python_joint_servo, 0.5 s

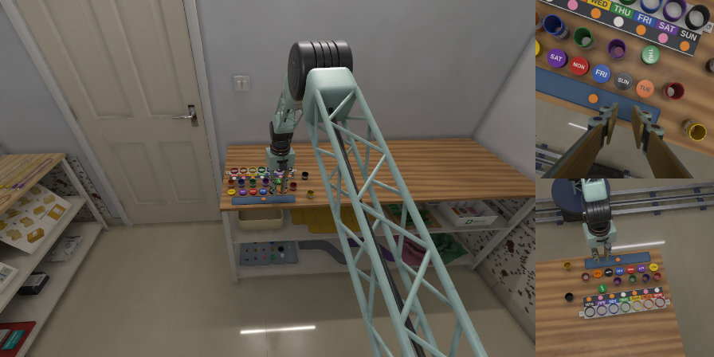R joints -6 62 76 -1 41 -5, 976 91 65, 2 0 -100, 19 -98 1, 29. Torso joints 208. Camera 66 205 870, 78 -5 -62, -6 -100 0
arm.servo_j([-0.098, 1.079, 1.331, -0.009, 0.707, -0.088])
arm.gripper.move(0.029)
torso.move(0.208)

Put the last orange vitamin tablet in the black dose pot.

arm.servo_j([-0.173, 1.100, 1.314, -0.002, 0.692, -0.018])
